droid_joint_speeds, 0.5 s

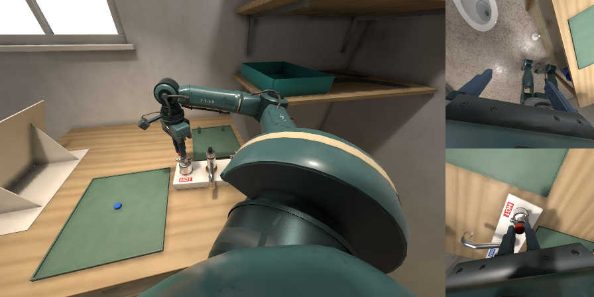R joints 76 73 -67 109 -90 101 -37, 409 -363 968, 0 0 -100, 95 -30 0, 21. L joints -5 125 37 118 -45 96 -136, 307 281 1163, 0 0 -100, 0 -100 0, 110. Torso joints 363. Base. Head -61 38. Camera 72 -75 1304, 39 -69 -61, -87 -49 0

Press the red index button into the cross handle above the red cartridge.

[0.00, 0.02, 0.00, 0.01, -0.01, -0.01, -0.01, 1.00, 0.00, 0.00, 0.00, 0.00, 0.00, 0.00, 0.00, 0.00, 0.000, 0.000, 0.000, 0.000, 0.00, 0.00]
